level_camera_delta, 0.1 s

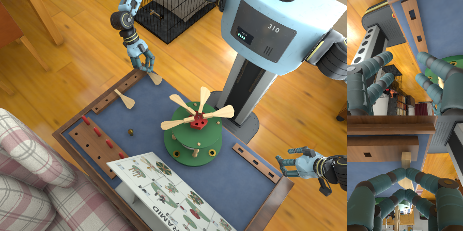R -93 819 623, 38 86 -35, 68 0 73, 0, tips 19 -5 128, 19 7 128, -19 5 130, -19 -5 130. L 393 737 199, -19 90 39, -90 0 -45, 33, tips 19 24 131, 19 -25 131, -19 -25 131, -19 24 131. Base. Camera 884, 2 90 44, 100 -3 0

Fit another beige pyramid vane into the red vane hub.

R506468491500500500500t500511495i500482489m500478487r500522487 L501500500500500500501t500500500i500499500m500500500r500501500 B500500500
